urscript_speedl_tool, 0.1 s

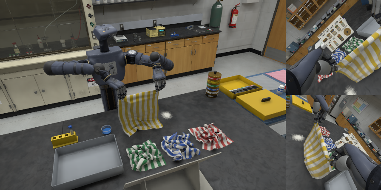R -165 616 996, 14 99 -7, 89 -15 -42, 0, tips 15 42 124, 21 58 125, 3 52 128, -13 48 122, -27 50 109. L 63 618 1069, 2 99 -15, -14 16 98, 0, tips 15 -39 126, 20 -54 126, 3 -50 127, -12 -47 122, -28 -49 109. Base. Camera 899, -3 52 85, 100 5 0

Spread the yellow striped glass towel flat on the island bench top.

speedl(in_tool([-0.059, 0.090, -0.135, -0.16, -0.03, 0.26]), a=5) # right
rq_move(255) # right
set_thumb([0.000, 0.000, 0.000]) # right
set_index([0.000, 0.000, 0.000]) # right
set_middle([0.000, 0.000, 0.000]) # right
set_ring([0.000, 0.000, 0.000]) # right
set_little([0.000, 0.000, 0.000]) # right
speedl(in_tool([-0.011, -0.102, -0.132, 0.08, -0.05, 0.01]), a=5) # left
rq_move(254) # left
set_thumb([0.000, 0.000, 0.000]) # left
set_index([0.000, 0.000, 0.000]) # left
set_middle([0.000, 0.000, 0.000]) # left
set_ring([0.000, 0.000, 0.000]) # left
set_little([0.000, 0.000, 0.000]) # left
set_base([0.000, 0.000, 0.00])
